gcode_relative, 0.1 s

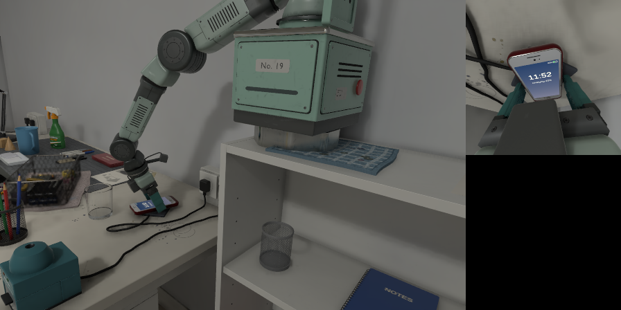R 439 89 26, -10 -39 -91, 97 -25 0, 80. Camera -335 629 462, 62 -74 -27, -76 -65 5

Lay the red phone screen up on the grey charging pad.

G91 G1 X0.0 Y0.0 Z0.0 A0.0 B0.0 C0.0 S93.6
